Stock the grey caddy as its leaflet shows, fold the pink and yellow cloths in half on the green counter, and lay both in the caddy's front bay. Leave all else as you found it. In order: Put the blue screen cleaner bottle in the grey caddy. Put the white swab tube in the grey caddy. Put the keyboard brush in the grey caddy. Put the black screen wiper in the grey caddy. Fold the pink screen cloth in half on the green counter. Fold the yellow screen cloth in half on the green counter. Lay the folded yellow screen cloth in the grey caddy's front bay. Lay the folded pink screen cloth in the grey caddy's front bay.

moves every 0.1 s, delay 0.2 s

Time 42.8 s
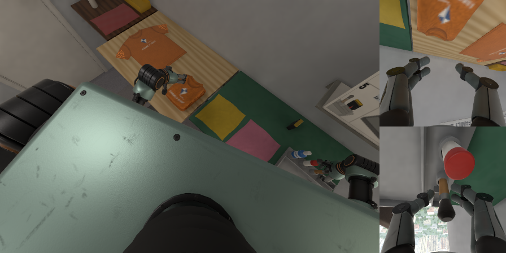C572 R681682244528595488550496586032t500475646i512523646m488524646e610601199 L482634363530571564409500542050t500534646i512467647m488467647e421620265

R491471527500494497500t500494500i500507500m500506500
R496485544500489495500
R497499556500483492500
R493505559499478489500i500502500
R487506559499474487500
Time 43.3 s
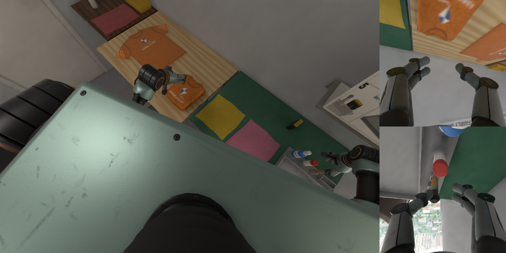C572 R679669259534594492540494592041t500470646i512529647m488529647e609603204 L483634363530571564409500542050t500534646i512467647m488467647e421620265

R482506556500471485500
R478507553500469484500
R474509552500466483500
R474509549500466484500
R474510545500468484500
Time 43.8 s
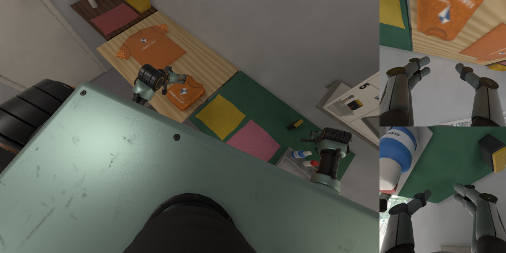C572 R671673288555582513489491599044t500469646i512530647m488530647e594615215 L482634362530571564409500542050t500534646i512467647m488467647e421620264

R478508537500473486500
R483506527501479490500
R490502516501487494500
hold
hold
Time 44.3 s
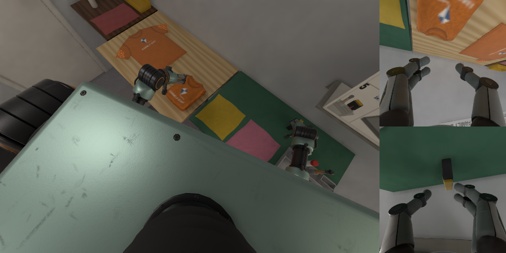C572 R661677308560569541444499583044t500469646i512530647m488530647e585619218 L483634362530571564409500542050t500534646i512467647m488467647e421620264

hold
hold
R506507504
R512515508
R517520512
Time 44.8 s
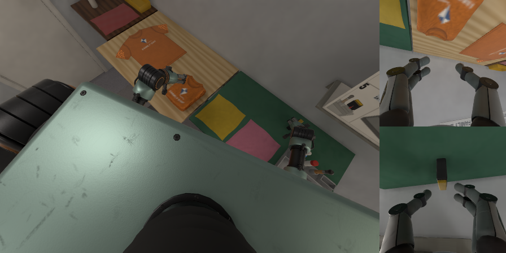C572 R660677309559568543442500581044t500469646i512530647m488530647e585619218 L483634362530571564409500542050t500534646i512467647m488467647e421620265

R519521513t500505500i500496500m500496500
R516517511i500495500m500495500
R510512507t500505500i500495500m500495500
R505505503t500505500i500495500m500495500
Rt500505500i500495500m500495500
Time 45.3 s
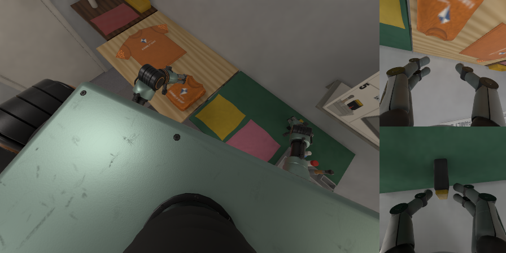C572 R669687315559568543442500581036t500473646i512526647m488527647e589614234 L482634362530571564409500542050t500534646i512467647m488467647e421620264

Rt500505500i500495500m500495500
R499499499t500505500i500495500m500495500
Rt500505500i500495500m500495500
Rt500501500i500495500m500495500
Rt500504498i500498499m500498499
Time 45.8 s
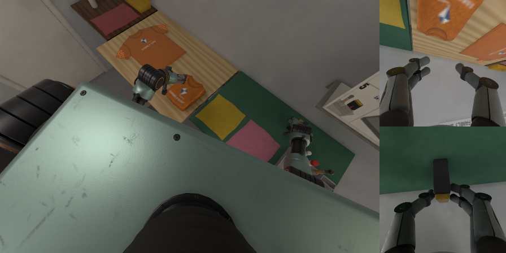C572 R670688316559568543442500581024t500479646i512520647m488520647e590614235 L483634362530571564409500542050t500534646i512467647m488467647e421620264

Rt500509496i500495498m500495498
R500497499t500515495i500492497m500492497
R500488499t500514495i500491497m500491497
R499476497i500490497m500490497
R495468488
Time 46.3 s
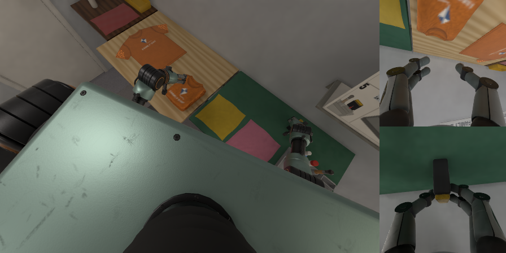C572 R670688316559568543442500581021t500481645i512519647m488519647e590614234 L483634362530571564409500542050t500534646i512467647m488467647e421620264

R490464477
R485464466
R482464461
R484472467
R488480477
